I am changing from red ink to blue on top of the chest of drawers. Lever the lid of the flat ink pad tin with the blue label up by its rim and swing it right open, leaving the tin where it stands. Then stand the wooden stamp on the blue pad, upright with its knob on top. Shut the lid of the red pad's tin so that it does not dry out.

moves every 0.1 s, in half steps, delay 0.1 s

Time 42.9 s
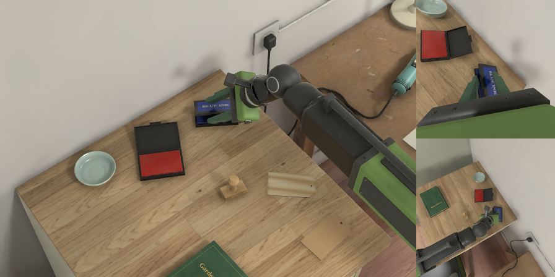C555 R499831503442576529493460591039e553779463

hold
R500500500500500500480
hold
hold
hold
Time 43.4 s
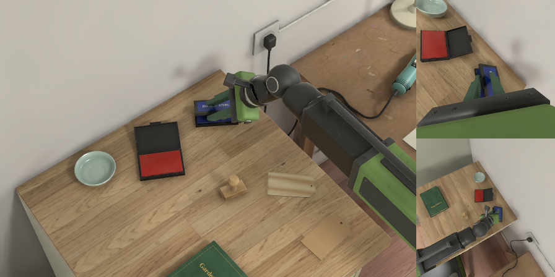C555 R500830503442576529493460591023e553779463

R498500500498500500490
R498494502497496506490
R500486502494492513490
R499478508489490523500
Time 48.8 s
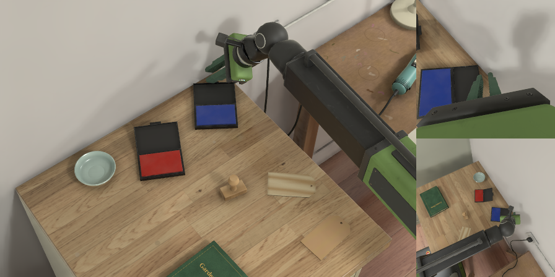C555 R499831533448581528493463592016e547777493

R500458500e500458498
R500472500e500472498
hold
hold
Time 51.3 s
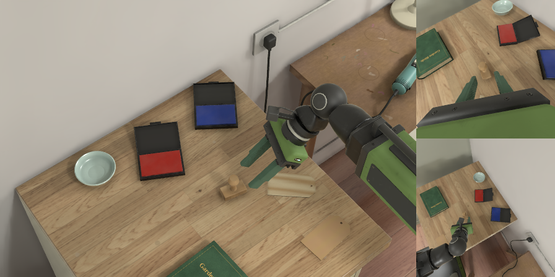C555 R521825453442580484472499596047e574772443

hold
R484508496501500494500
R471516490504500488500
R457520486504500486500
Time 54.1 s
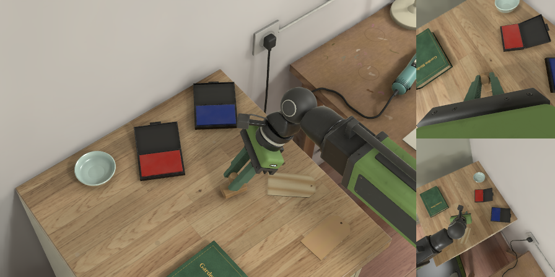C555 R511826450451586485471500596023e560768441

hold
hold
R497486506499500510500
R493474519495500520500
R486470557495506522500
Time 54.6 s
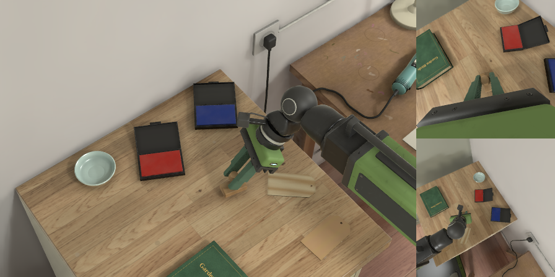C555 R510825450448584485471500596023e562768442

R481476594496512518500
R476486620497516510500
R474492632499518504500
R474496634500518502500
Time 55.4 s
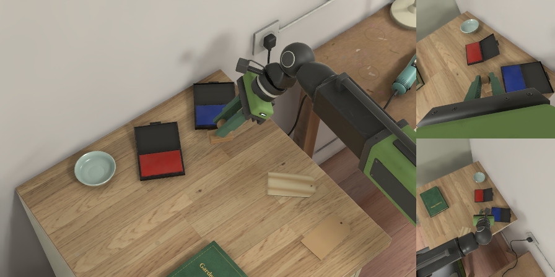C555 R503821488438578492488500599023e558769474

R484504585501512496500
R490514559501510490500
R495520538502508484500
R497524520503506480500
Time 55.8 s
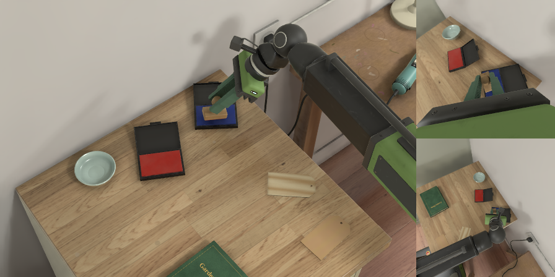C555 R501822502440580497495500600023e554769483

R501524508500504482500
R501516504500502486500
hold
hold
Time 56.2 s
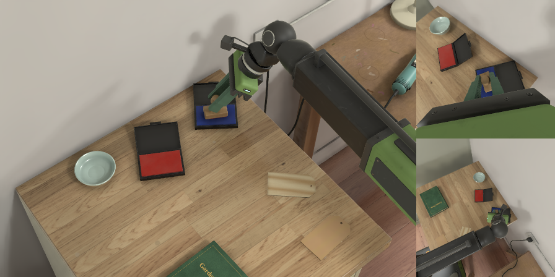C555 R501826504448585499497500600023e549768484

hold
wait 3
R498500498
hold
hold
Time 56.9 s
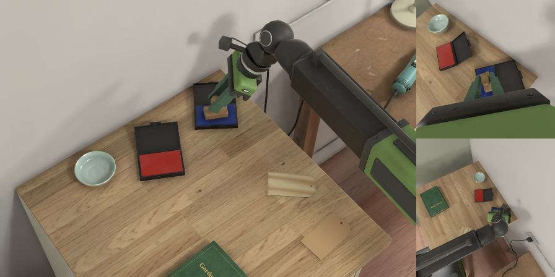C555 R501826504448586499497500600023e549768484

hold
hold
R500500500500500500524
hold
hold
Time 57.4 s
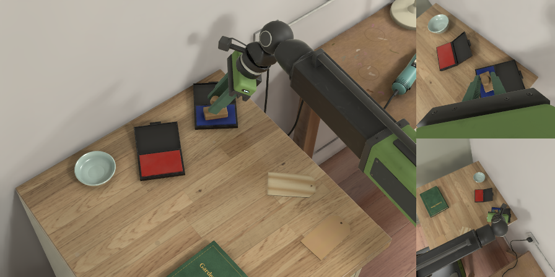C555 R501826504448586499497500600043e549768484

hold
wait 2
R514486500500500512500
R526470500499500524500
R531452496497500536500
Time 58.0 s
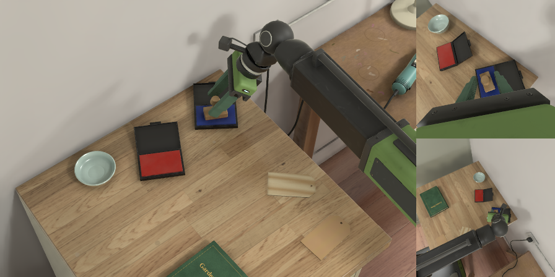C555 R501825504446584499497500600047e553768483

R517440494493498539500
R470442486485498536500
R422450479478496529495
R383464472473494519500
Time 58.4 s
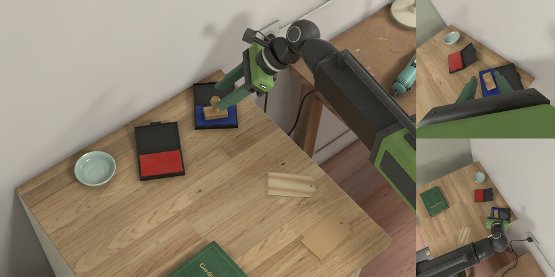C555 R500815502428569493496506600043e560768485

R367474468472492510500
R365476467473492508500
R365474467471492508500
R377474469473492506500
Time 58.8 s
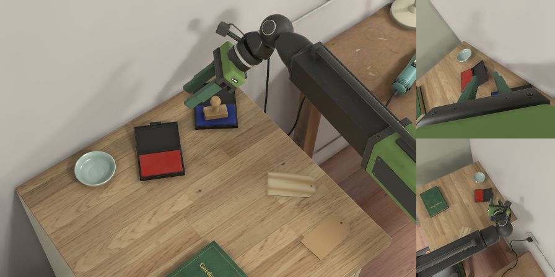C555 R480811497426564480491520598042e541768490

R396476476475494507500
R432482483483496504500
R467488491492498503500
hold
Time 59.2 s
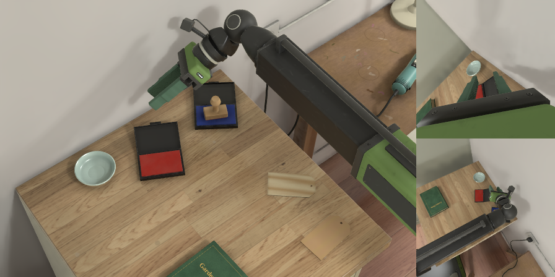C555 R464808493425558470487532594042e529768494

hold
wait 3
R500502500
R500510500e500510502
R500526500e500528502
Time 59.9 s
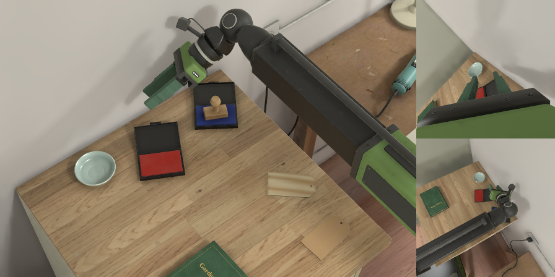C555 R463807493425558469487533594042e529768494

R500546500e500544502
R500560500e498554500
R500566500e496558499
R500564500e498558500
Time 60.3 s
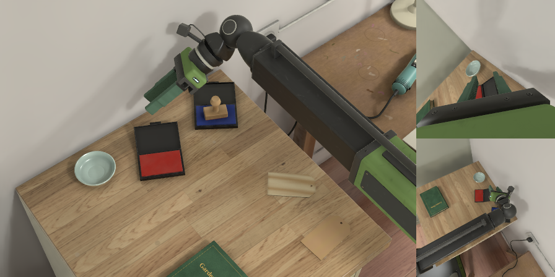C555 R463815493425558469487533594042e529777493

R500552500e502556502
R500534500e502538502
hold
hold
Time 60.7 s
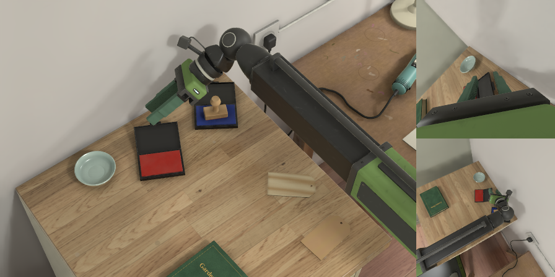C555 R463823493424558469487533594042e529784494

hold
R498516498497494490500
R497534494497488477500
R497548490496486469500
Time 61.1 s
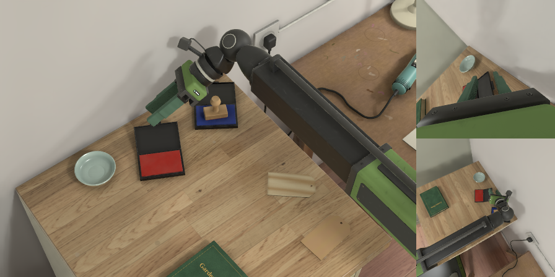C555 R463824493427560468486534593042e526784495

R498550486496486467500
R502544484498488469500
R502536486499490476500
R501522490502492484500
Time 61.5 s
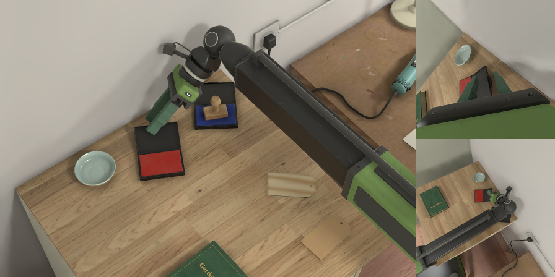C555 R463832490441571461486538591042e517784497

R501512496501496492500
hold
hold
hold
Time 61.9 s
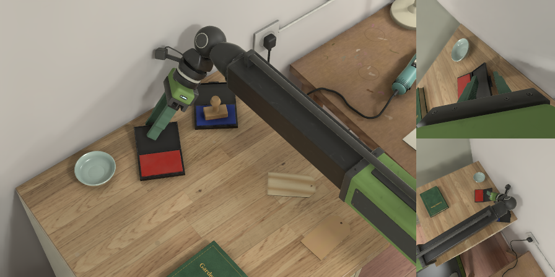C555 R463834490446574460485538591042e515784497

hold
R500500500500500500479
hold
hold
hold
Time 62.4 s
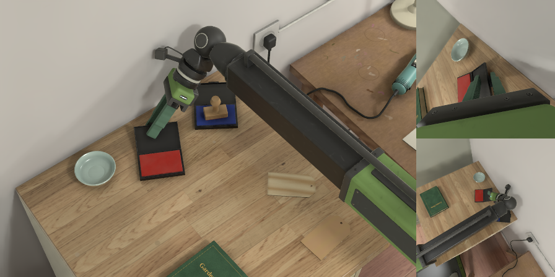C555 R463834490446574460485539591026e515784497

hold
hold
R498498500503502505494
R500490498508506513500
R501478496515508524490
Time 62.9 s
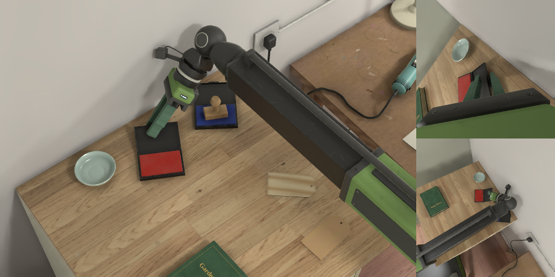C555 R463833490445573460485539591025e517784497

R503468492520510533500
R504464486525510536490
R505462478527508536490
R506464473530506532491
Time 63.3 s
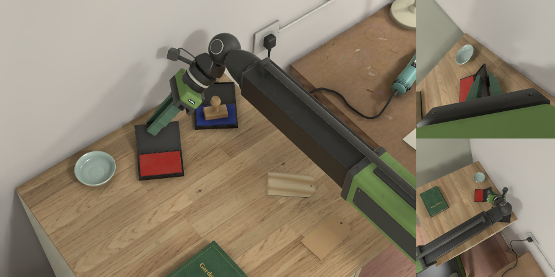C555 R464828488430565470485527595017e527784487

R507466467530504528492
R507472463531504522500
R506478456532502518496
R507484452534500515500
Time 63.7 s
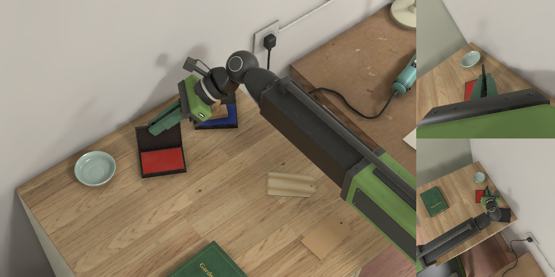C555 R465823482420557483484508598007e535784473

R506490456537500509500
R505496460540500505500
R504500468542500502500
R504502474542502500500
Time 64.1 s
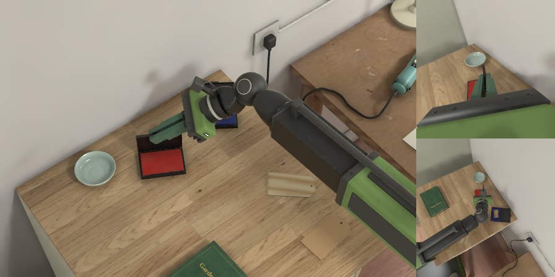C555 R466821475417556497485482597006e539784458

R503504478541502496500
R502504484533504494500
hold
R501500496
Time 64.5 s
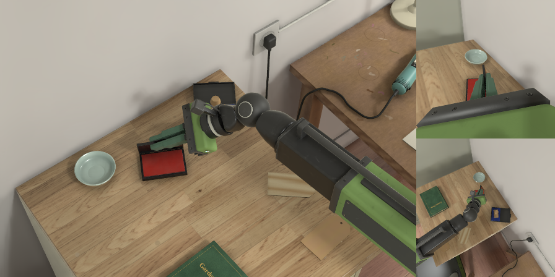C555 R467822472418556510486463592006e539784448

hold
hold
R498500500500500500510
hold
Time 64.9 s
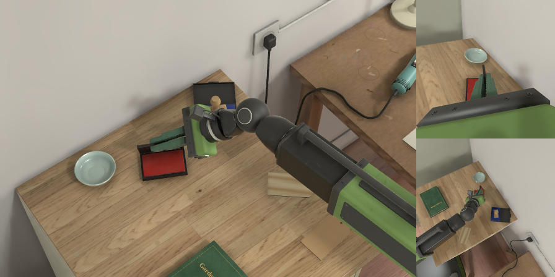C555 R467822471418557510486463592011e539784447

hold
hold
R506496499496496501500
R516490498489492507500
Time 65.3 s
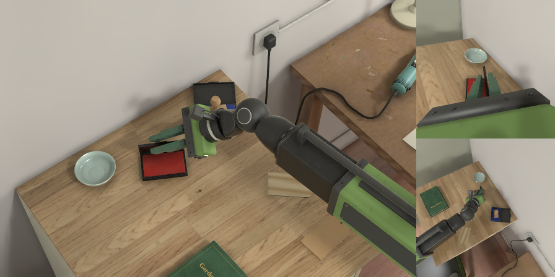C555 R467822471418557510486463592016e539784447

R524482499483486510500
R530478500480484511500
R534476499476486511500
R541474498468490510500
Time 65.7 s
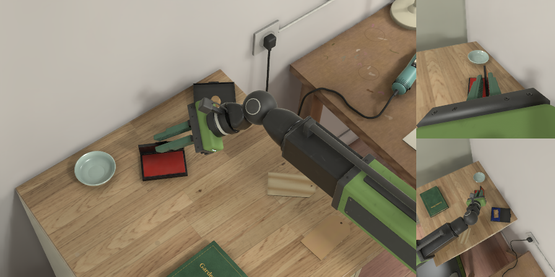C555 R471819471415552497480472594016e545784454

R537480495463494505500
R529494496462498499500
R517506494469500492500
R510512487481500491500
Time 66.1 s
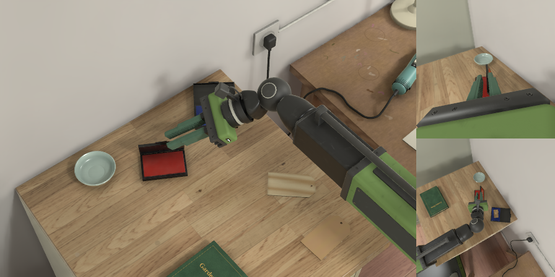C555 R477817471414549486479490597016e550784461

R507514477491500491500
R507520467497500490500
R507526463502500486500
R505530462504500484500
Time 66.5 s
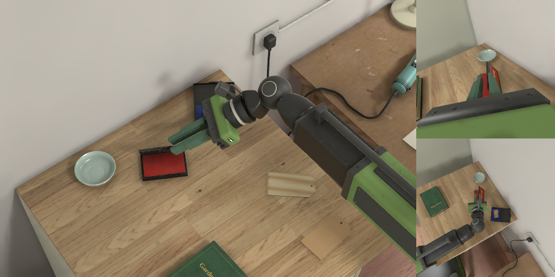C555 R478820466417554483478497598016e549784458

R507534467504500482500
R504538470505500478500
R503542476505500476500
R502542482505500476500
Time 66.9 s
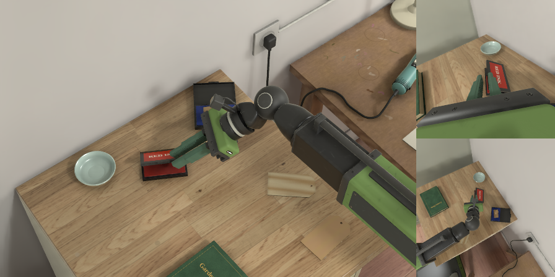C555 R479825461423562485478497597016e547784452

R502538488505500480500
R501530492504500482500
R501524496504500486500
R498518498502500488500
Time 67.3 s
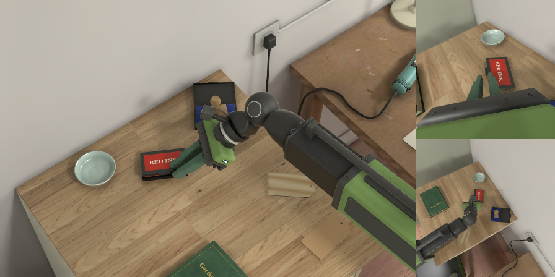C555 R479831459430571487478496597016e543784450

R498514498501500492500
hold
hold
hold
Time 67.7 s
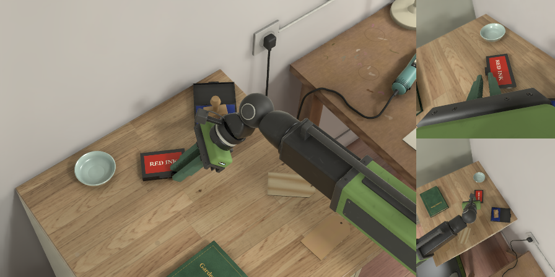C555 R479833459434574488478496597016e541784449

R500486500496500512500
R505464497495500524500
R514444490493500533500
R527434481493500535540
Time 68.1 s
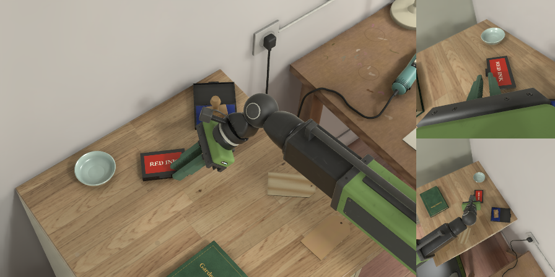C555 R480829458426566486478496598016e546784449

R531436478494500531540
R531444480494500527540
R522462487498500518534
R511480493499500510500
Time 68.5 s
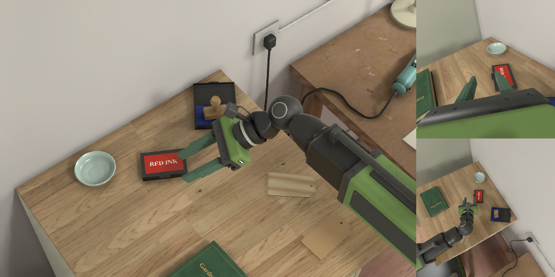C555 R485819455417553484479496598064e557784446

hold
hold
hold
hold
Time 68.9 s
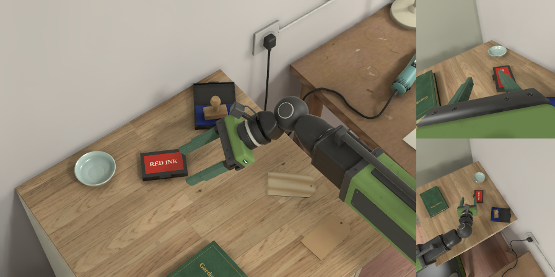C555 R485819455416552484479496598070e558784446

hold
hold
hold
hold
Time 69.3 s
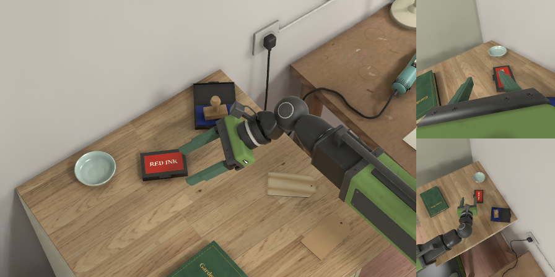C555 R485819455416552484479496598070e558784446

hold
